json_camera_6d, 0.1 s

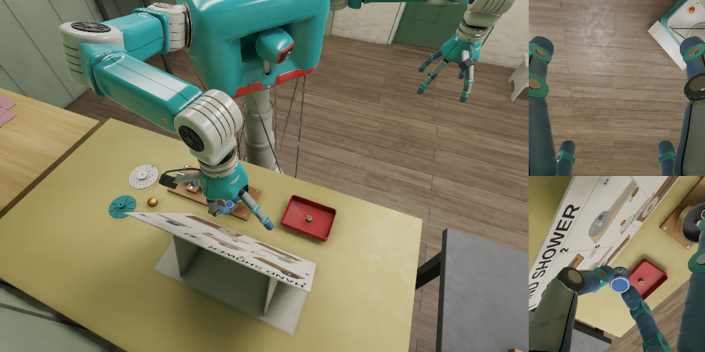R -68 56 545, 3 60 80, 55 -68 49, 14, tips 0 -12 124, 90 0 114, 0 15 123, -93 0 111. L 479 -252 750, 2 58 81, -90 36 -23, 126, tips 0 73 123, 73 0 123, 0 -73 123, -73 0 123. Base. Camera 792, -2 -59 -81
{"right": {"position": [-0.068, 0.056, 0.545], "rotation": [-0.836, -0.425, 0.346, 0.547, -0.680, 0.487], "gripper": 0.014, "thumb": [0.000, -0.012, 0.124], "index": [0.090, 0.000, 0.114], "middle": [0.000, 0.015, 0.123], "ring": [-0.093, 0.000, 0.111]}, "left": {"position": [0.479, -0.252, 0.750], "rotation": [0.426, 0.729, -0.536, -0.904, 0.356, -0.235], "gripper": 0.126, "thumb": [0.000, 0.073, 0.123], "index": [0.073, 0.000, 0.123], "middle": [0.000, -0.073, 0.123], "ring": [-0.073, 0.000, 0.123]}, "base": [0.000, 0.000, 0.000]}

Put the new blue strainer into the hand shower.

{"right": {"position": [-0.059, 0.057, 0.544], "rotation": [-0.843, -0.418, 0.339, 0.538, -0.684, 0.493], "gripper": 0.000, "thumb": [0.000, -0.009, 0.122], "index": [0.093, 0.000, 0.111], "middle": [0.000, 0.011, 0.121], "ring": [-0.094, 0.000, 0.111]}, "left": {"position": [0.482, -0.259, 0.754], "rotation": [0.438, 0.725, -0.532, -0.899, 0.366, -0.242], "gripper": 0.126, "thumb": [0.000, 0.073, 0.123], "index": [0.073, 0.000, 0.123], "middle": [0.000, -0.073, 0.123], "ring": [-0.073, 0.000, 0.123]}, "base": [0.000, 0.000, -0.008]}
